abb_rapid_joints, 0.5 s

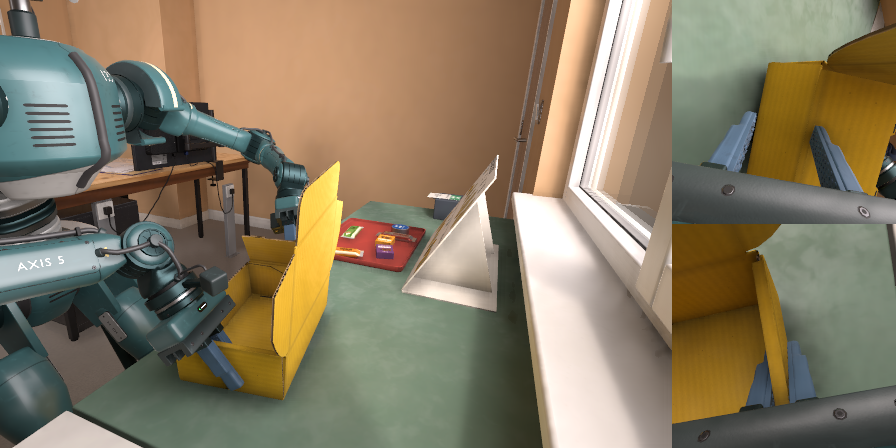R joints 56 44 -83 114 29 -69 74, 483 -141 26, 56 8 -83, 7 -100 -5, 9. L joints 51 57 -70 112 79 -39 56, 465 118 85, 34 -65 -68, 3 -71 70, 55. Torso joints 353. Base. Camera 722 -515 380, -26 92 -30, 96 28 3
T_ROB_R: MoveAbsJ [55.5,44.1,-82.7,113.6,29.0,-69.5,74.0], vmax, fine, tool0;
T_ROB_R: g_MoveTo 9.0;
T_ROB_L: MoveAbsJ [51.4,57.0,-70.2,112.0,78.6,-39.1,56.1], vmax, fine, tool0;
T_ROB_L: g_MoveTo 55.3;
Set_torso [353.4];
Set_base [0.0,0.0,0.0];

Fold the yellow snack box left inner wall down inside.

T_ROB_R: MoveAbsJ [55.3,43.0,-83.6,113.4,26.6,-71.6,74.5], vmax, fine, tool0;
T_ROB_R: g_MoveTo 0.0;
T_ROB_L: MoveAbsJ [52.9,46.2,-73.1,120.6,37.9,-60.2,86.8], vmax, fine, tool0;
T_ROB_L: g_MoveTo 56.3;
Set_base [0.0,-0.1,0.0];
